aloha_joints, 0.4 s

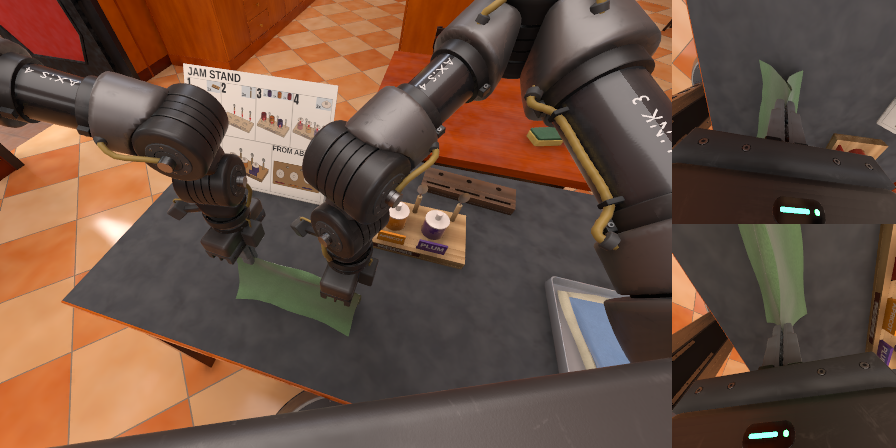R joints 110 1 -109 133 -63 2 156, 331 -51 113, 0 0 -100, 89 -45 0, 2. L joints 109 17 -113 123 -66 5 -103, 423 126 113, 1 0 -100, 89 -45 1, 2. Torso joints 658. Base. Head -7 53. Camera 124 -9 586, 60 -7 -80, -12 -99 0
[1.896, 0.295, -1.977, 2.144, -1.147, 0.094, -1.801, 0.02, 1.918, 0.015, -1.909, 2.313, -1.098, 0.040, 2.716, 0.02, 0.658, 0.000, 0.000, 0.000, -0.121, 0.919]

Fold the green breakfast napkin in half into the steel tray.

[2.011, 0.307, -1.933, 2.134, -1.164, 0.236, -1.809, 0.03, 2.033, 0.069, -1.823, 2.316, -1.102, 0.196, 2.703, 0.03, 0.658, 0.000, 0.000, 0.001, -0.122, 0.919]
